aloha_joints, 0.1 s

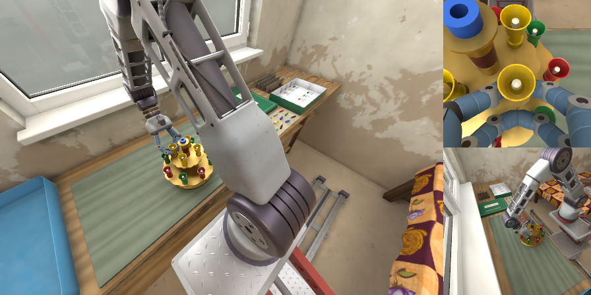R joints -1 40 104 3 72 -91, 687 18 147, -57 3 -82, 0 100 4, 10, tips 19 -13 144, 18 13 144, -18 5 141, -18 -4 141. Torso joints 430. Base. Head -43 49. Camera 260 137 617, 48 -45 -76, -68 -73 0
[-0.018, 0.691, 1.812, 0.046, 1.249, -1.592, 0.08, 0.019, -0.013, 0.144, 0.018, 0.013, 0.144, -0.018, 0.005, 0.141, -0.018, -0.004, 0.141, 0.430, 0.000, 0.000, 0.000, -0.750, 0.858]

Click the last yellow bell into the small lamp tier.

[-0.018, 0.694, 1.815, 0.045, 1.242, -1.592, 0.00, 0.019, 0.022, 0.121, 0.017, -0.034, 0.106, -0.018, -0.034, 0.108, -0.018, 0.033, 0.110, 0.430, 0.000, 0.000, 0.000, -0.750, 0.858]
